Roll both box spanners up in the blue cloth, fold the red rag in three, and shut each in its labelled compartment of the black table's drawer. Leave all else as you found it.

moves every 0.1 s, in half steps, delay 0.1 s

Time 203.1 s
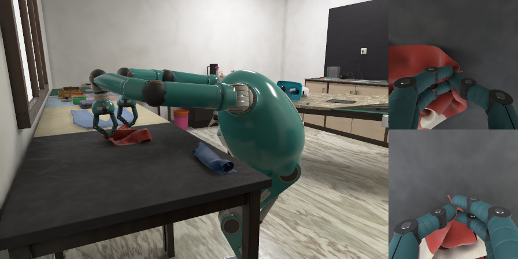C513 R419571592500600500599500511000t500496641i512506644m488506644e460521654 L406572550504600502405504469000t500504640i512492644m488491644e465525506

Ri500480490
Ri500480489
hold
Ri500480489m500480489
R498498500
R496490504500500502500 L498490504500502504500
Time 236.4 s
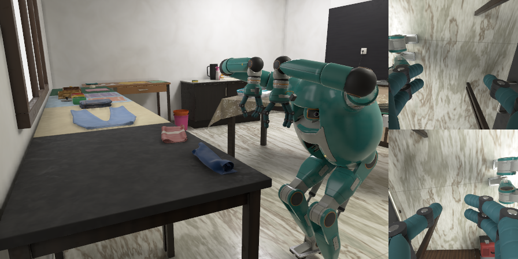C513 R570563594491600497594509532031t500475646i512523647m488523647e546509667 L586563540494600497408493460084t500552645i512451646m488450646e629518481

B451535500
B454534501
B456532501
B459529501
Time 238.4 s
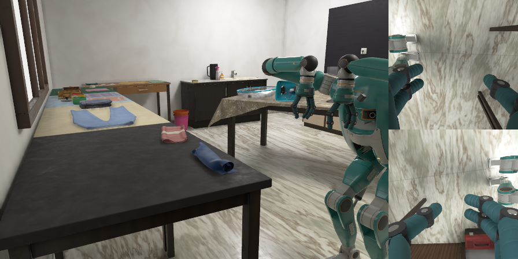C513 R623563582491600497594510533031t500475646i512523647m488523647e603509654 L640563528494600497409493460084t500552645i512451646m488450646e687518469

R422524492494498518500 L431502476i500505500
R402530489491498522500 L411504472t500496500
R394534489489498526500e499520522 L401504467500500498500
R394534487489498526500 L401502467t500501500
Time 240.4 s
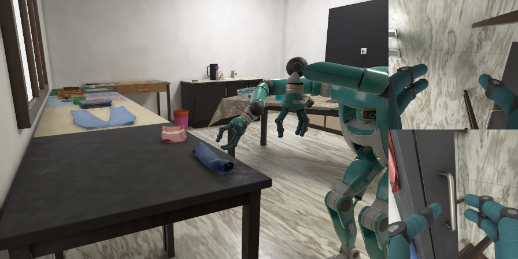C513 R530591570428562468556579525030t500476646i512524647m488523647e599538657 L586565510495600498409495459071t500545645i512457646m488457646e661521492

R488508486502500492500t500501500m500499500
R479516469506500484500t500505499i500497499m500497499
R469524453511500478500t500501500i500499500m500499500 L500500498
R463530447513500476500i500499500
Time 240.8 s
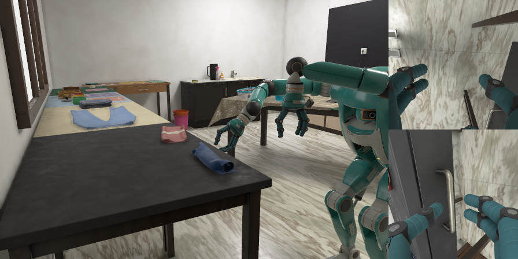C513 R527594566433568470562573528027t500478645i512522646m488522646e599538652 L586565510495600498409495459071t500545645i512457646m488457646e661521492

R465530449511500478500
R469530461506500484500
R475528477502502492500
R480524489t500501500m500499500
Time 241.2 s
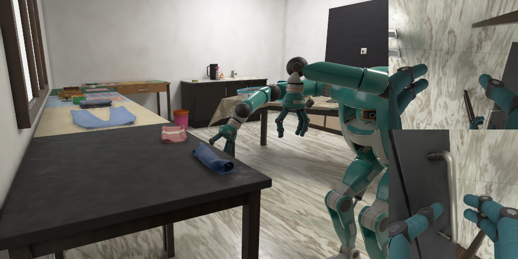C513 R520601556444579475572562532028t500477646i512522646m488522647e600541630 L587565510495600498409495459071t500545645i512457646m488457646e661521492

R488516496500500500500t500502500i500499500m500498500
R494508500t500506498i500496499m500495499
Rt500505500i500496500m500495500
R498502500i500496500m500495500
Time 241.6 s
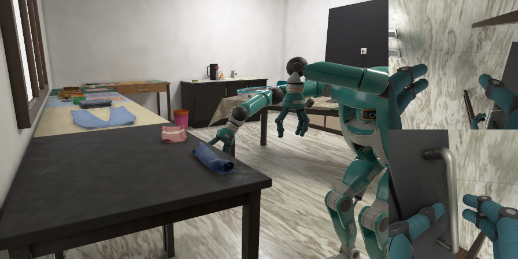C513 R518604556444579475572561532022t500481645i512520646m488519646e601545624 L586565510495600498409495459071t500545645i512457646m488457646e661521492

R498504500t500503501i500497501m500496501
Rt500504500i500496500m500496500
R500502500t500505500i500495500m500495500
R500502500t500505500i500495500m500495500
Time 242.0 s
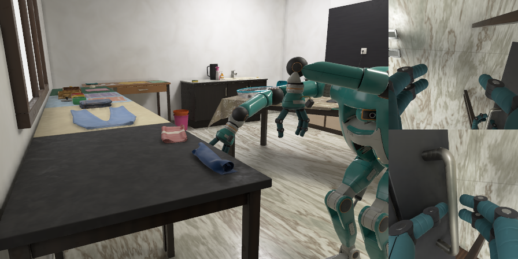C513 R518604556444579475572561532013t500485645i512516646m488514647e602545623 L586565510495600498409495459071t500545645i512457646m488457646e661521492

R500504498t500505500i500495500m500495500
R498504498t500505500i500495500m500495500
Rt500505500i500495500m500494500
Rt500505500i500495500m500495500
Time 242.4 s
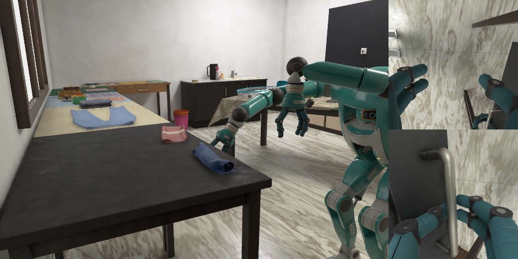C513 R517605555444579475572561532001t500491645i512510647m488508647e602545623 L587565510495600498409495459071t500545645i512457646m488457646e661521492

Rt500501500i500495500
Rt500502499i500499499m500498499
Rt500506497i500497498m500496498
Rt500510495i500495497m500493496
R504500502t500512494i500493497m500492496
R514500506
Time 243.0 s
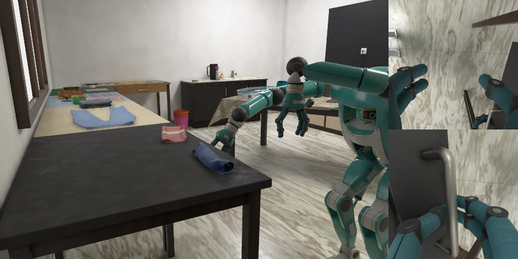C513 R517605555444579475572562532000t500494645i512505645m488503646e602546622 L586565510495600498409495459071t500545645i512457646m488457646e661521492

R528500513502500498500t500511495m500493497
R549500523502500494500i500495498e484476558
R571500532502500492500
R585500538504500492500m500493497
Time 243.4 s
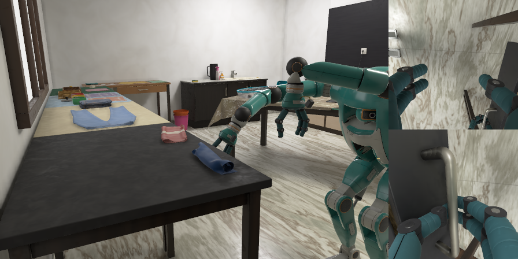C513 R523605558445580476573560532000t500495645i512503644m488502645e600543630 L586565510495600498409495459071t500545645i512457646m488457646e661521492

R591500540504500492500t500512494
R593500543504500492500
R593500543504500490500t500511494i500495498
R593500541504500490500
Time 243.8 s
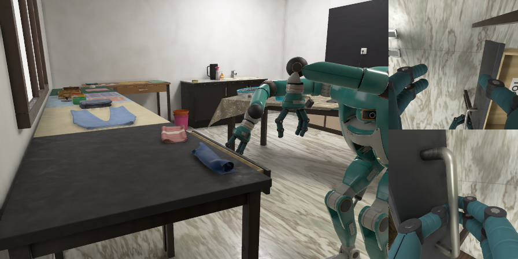C513 R541605566449583478576555534000t500495645i512503645m488502645e598538647 L586565510495600498409495459071t500545645i512457646m488457646e661521492

R593498541504500490500m500494497e505480548
R593498541504500490500e507478546
R591498538504500490500e509482544
R591500538502500490500t500510494e509486540
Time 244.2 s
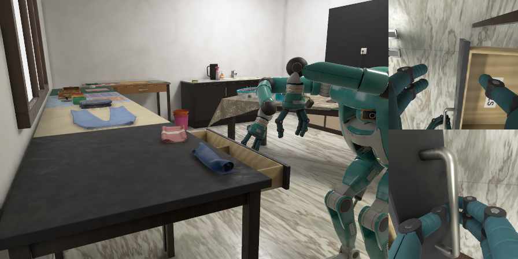C513 R561605575455587480580549535000t500495645i512503645m488502645e600534658 L586565510495600498409495459071t500545645i512457646m488457646e661521492

R591500538502500492500
R593498541504500492500
R591496538504500490500t500511495
R583498536504500490500m500493497
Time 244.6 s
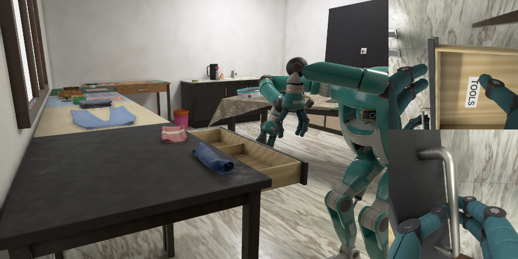C513 R581605584460590482582544536000t500495644i512502645m488502645e602532666 L586565510495600498409495459071t500545645i512457646m488457646e661521492

R575498532504500492500t500512495
R555498524
R534498513502500496500
R514498504i500494497m500492496
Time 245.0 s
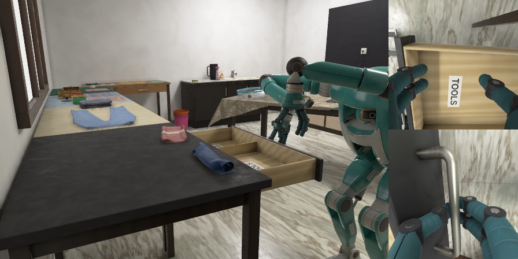C513 R597605591465592485584538537000t500496645i512503645m488502646e603531671 L586565510495600498409495459071t500545645i512457646m488457646e661521492

hold
hold
R502498500t500508496i500496498m500494497
R504498500t500502499i500499499m500498499
R504498500t500499500i500501500m500501500
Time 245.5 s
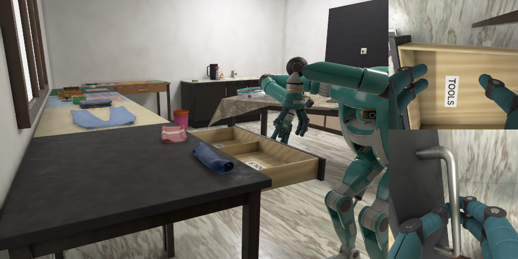C513 R598605592466593485585537537000t500496645i512503645m488502646e603531671 L586565510495600498409495459071t500545645i512457646m488457646e661521492

R504496500t500499500i500502500m500502500
Rt500497499i500504500m500505500
R504498502t500501499i500501500m500502500
R504498502t500495499i500506500m500506500
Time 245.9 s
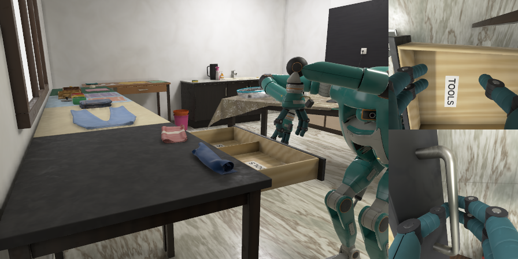C513 R599605592466593485585537537000t500492646i512505645m488504646e603531671 L586565510495600498409495459071t500545645i512457646m488457646e661521492

R504496502t500487500i500512501m500512501
R506488502t500486499m500512500
R510478504m500509501
R512466506500500496500t500498500i500504501
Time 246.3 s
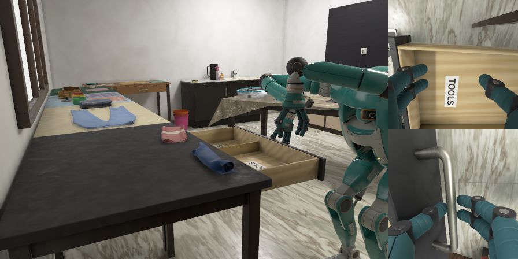C513 R600603592466593485585537538016t500481645i512515646m488514646e603530672 L587565510495600498409495459071t500545645i512457646m488457646e661521492

R512452506504500490500t500497501i500507501m500507501
R510436506509500480500t500489501i500514501m500514500e506454502 Le500500498
R504422502513500474500t500481500i500521500m500521500
R484416492511500478500t500481500i500521500m500521500
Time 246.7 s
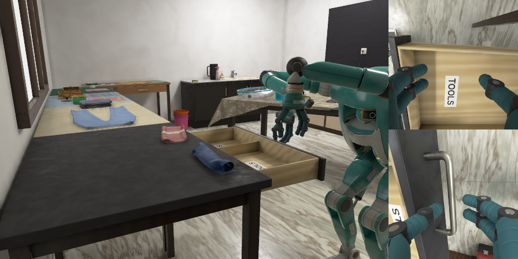C513 R603593594473596488587530539032t500474646i512523647m488523647e605524673 L587565510495600498409495459071t500545645i512457646m488457646e661521492

R465418481506500486500t500487500
R445418470502500492500
R433426462502500496500
R425442446502500496500e488480438
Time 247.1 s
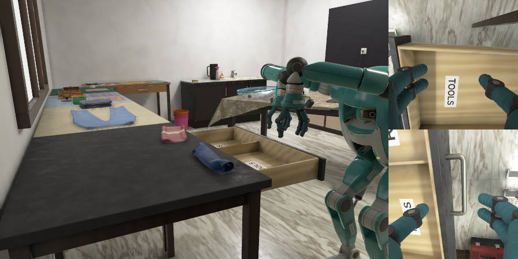C513 R596575590484599493590517540070t500456646i512543647m488543647e605516670 L586565510495600498409495459071t500545645i512457646m488457646e661521492

R426464432502500494500
R430480426504500494500
R432488422504500494500
R434492424502500494500
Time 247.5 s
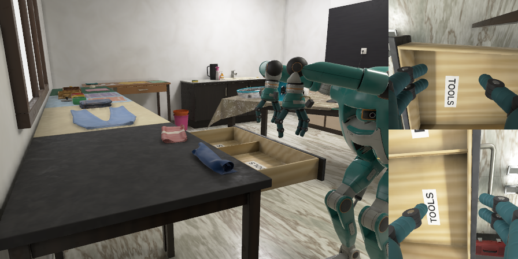C513 R581566577489599495591512540071t500455646i512544647m488544647e602514653 L586565510495600498409495459071t500545645i512457646m488457646e661521492

R436492428502500494500
R446494440502500496500
R459496453502500498500
R479498475
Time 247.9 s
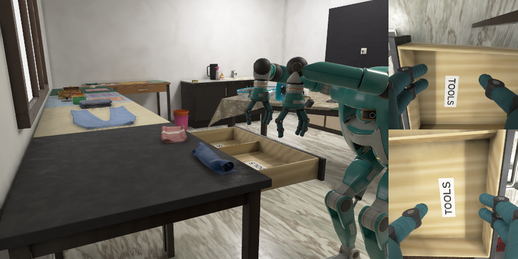C513 R568564562495600497591505541071t500455646i512544647m488544647e602516631 L586565510495600498409495459071t500545645i512457646m488457646e661522492

hold
R498500502
hold
hold
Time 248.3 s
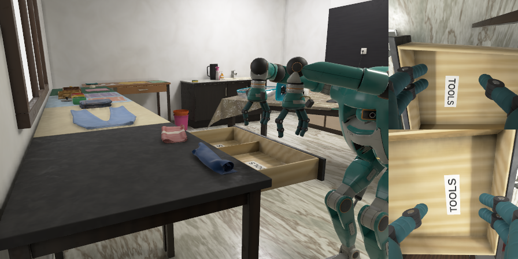C513 R565564558495600498591505541071t500455646i512544647m488544647e603517625 L587565510495600498409495459071t500545645i512457646m488457646e661522492

hold
B503500500
B510502500
B521504500
B533507499
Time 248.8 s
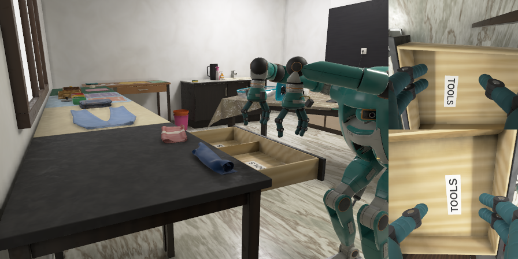C513 R564564558495600498591506541071t500455646i512544647m488544647e601517625 L586564510495600498409494459071t500545645i512457646m488457646e659522491

B544509499
B552511499
B558511499
B561512499
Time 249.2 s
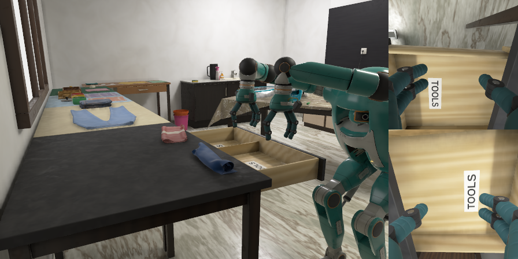C513 R549564548495600498591506541071t500455646i512544647m488544647e587517615 L570565499495600498409495459071t500545645i512457646m488457646e644522481

B564513499
B565513499
B562512499
B558512499
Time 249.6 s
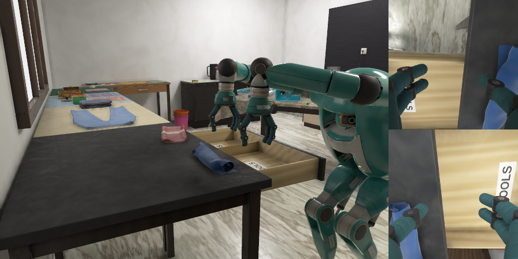C513 R526564532495600498591506540071t500455646i512544647m488544647e564517599 L547565483495600498409495460071t500545645i512457646m488457646e621521465

B552511499
B545509499
B535507500
B525505500
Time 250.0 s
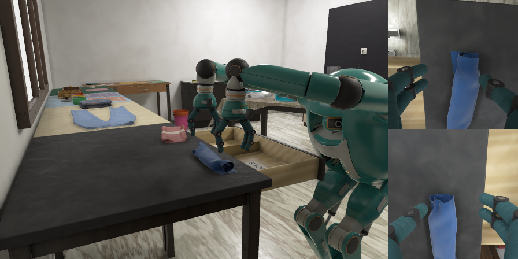C513 R506564518495600498591505540071t500455646i512544647m488544647e544517586 L527565470495600498408495460071t500545645i512457646m488457646e601522452

B514503500
hold
hold
hold
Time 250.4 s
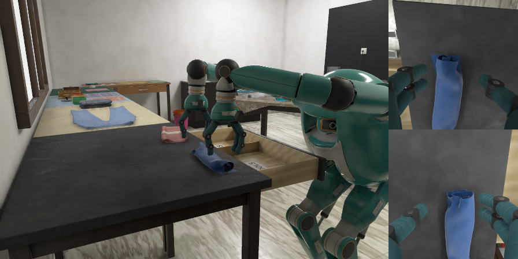C513 R500564514495600498591505540071t500455646i512544647m488544647e538517581 L521565466495600498409495460071t500545645i512457646m488457646e595522448

hold
hold
hold
hold
